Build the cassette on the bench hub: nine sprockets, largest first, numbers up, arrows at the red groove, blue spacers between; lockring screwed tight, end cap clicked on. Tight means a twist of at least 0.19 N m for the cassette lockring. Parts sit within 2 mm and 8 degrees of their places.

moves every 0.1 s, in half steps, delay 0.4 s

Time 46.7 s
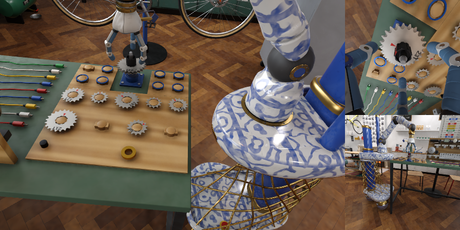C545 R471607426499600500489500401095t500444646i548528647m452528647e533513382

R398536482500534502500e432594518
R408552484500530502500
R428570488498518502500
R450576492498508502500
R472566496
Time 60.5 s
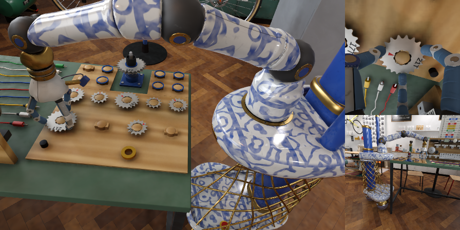C545 R429629367500600500482500402069t500458647i538522647m463521647e509549361

R500484500
R502462502
R506434510
R514414520
R530418540
R548432560
R558448574
R562460584
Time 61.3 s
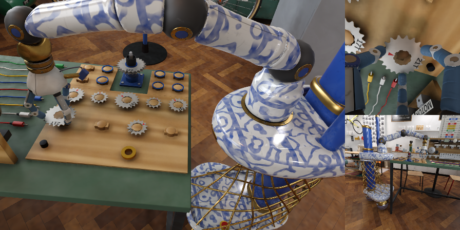C545 R430621368500600500482500402069t500459647i538522647m463521647e510545362

R564472588e540446520
R566480588
R566486588
R564490590
R566494590
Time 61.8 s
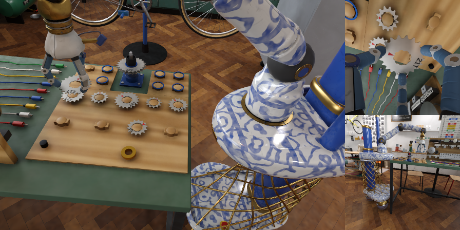C545 R442605384499600499482499402069t500459647i538522647m463521647e520527367

R566496588
R564498586
R558500580
R546500564e514490516
R532500544
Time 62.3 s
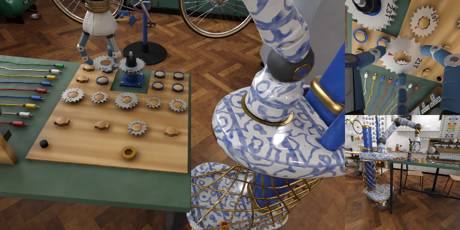C545 R459602407500600499482499402069t500459647i538522647m463521647e530515374

R516500520
hold
R502498502502500500500
R500498500
hold
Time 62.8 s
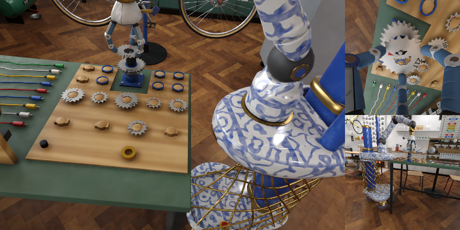C545 R473602425500600499482499402069t500459647i538522647m463521647e535511381

R500500500
R500504500500500498500
R498508500502500496500
R496512498502498494500
R496512498502498494500
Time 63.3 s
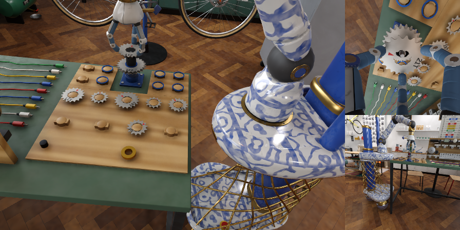C545 R474601426500600500482500402069t500459647i538522647m463521647e535511381

R496510498502498492500
R498510498504500492500
R496512498504500492500
R496510498504500490500
R496512500502500490500
